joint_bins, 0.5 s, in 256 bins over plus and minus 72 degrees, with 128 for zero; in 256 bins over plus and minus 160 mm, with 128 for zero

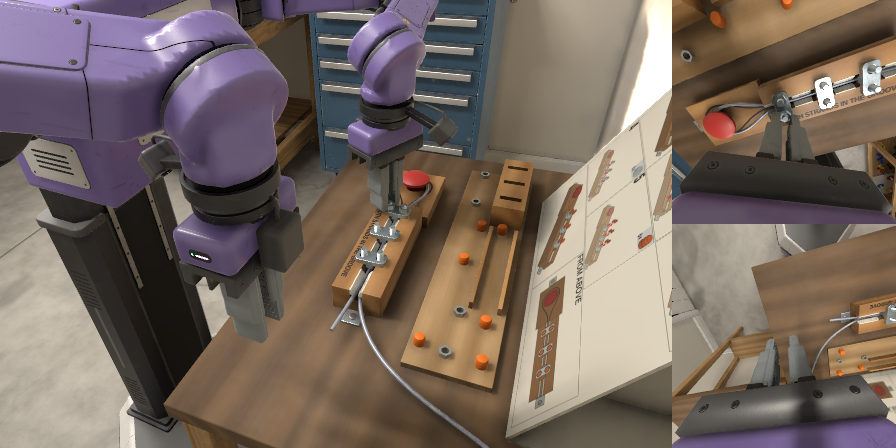R joints 159 54 25 122 -35 -88 68, 418 -276 142, 0 0 -100, 1 100 0, 18. L joints 90 33 89 113 -56 -108 -93, 415 54 58, 0 0 -100, -47 -88 0, 12. Torso joints 709. Base. Camera 623 -520 472, -36 71 -60, 91 42 -5

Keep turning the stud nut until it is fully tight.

128 128 128 128 128 128 128 48 130 128 126 128 128 130 124 74 129 128 128 128
